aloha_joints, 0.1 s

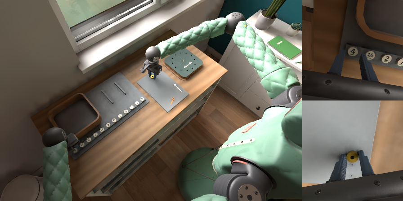R joints 93 34 -100 102 -90 80 -33, 772 -75 21, 0 0 -100, 98 18 0, 28. L joints 99 74 -104 100 -89 84 21, 728 573 52, 0 1 -100, -8 -100 0, 33. Torso joints 534. Base. Camera 303 452 968, 32 -36 -88, -73 -69 1
[1.720, 1.287, -1.816, 1.743, -1.558, 1.459, 0.372, 0.30, 1.615, 0.600, -1.754, 1.774, -1.574, 1.402, -0.584, 0.25, 0.534, 0.000, 0.000, 0.000]

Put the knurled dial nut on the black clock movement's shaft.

[1.720, 1.287, -1.816, 1.743, -1.558, 1.459, 0.372, 0.30, 1.614, 0.601, -1.754, 1.775, -1.574, 1.403, -0.584, 0.00, 0.534, 0.000, 0.000, 0.000]
